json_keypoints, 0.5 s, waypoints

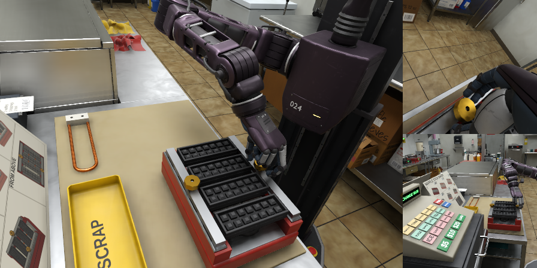R 386 34 113, 0 -1 -100, -5 100 -1, 38, tips 13 14 104, 20 65 105, 5 65 105, -8 33 54, -18 33 49. Base. Camera 797 207 484, -62 -51 -60, -70 71 11
{"arm": {"points": [385.5, 35.8, 233.5, 387.1, 5.0, 113.9, 384.2, 63.4, 113.1], "thumb": [12.7, 13.9, 104.2], "index": [19.9, 65.0, 105.5], "middle": [4.9, 64.9, 105.0], "ring": [-8.3, 33.3, 53.6], "little": [-17.8, 32.6, 48.6]}, "base": [0.0, 0.0, 0.000]}

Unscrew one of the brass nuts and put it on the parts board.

{"arm": {"points": [384.9, 35.8, 234.6, 362.4, 15.3, 114.9, 405.9, 54.7, 114.3], "thumb": [12.6, 14.3, 104.2], "index": [20.1, 65.5, 105.5], "middle": [4.8, 65.3, 104.9], "ring": [-8.3, 33.3, 55.6], "little": [-17.4, 32.5, 49.3]}, "base": [0.6, 0.0, 0.001]}
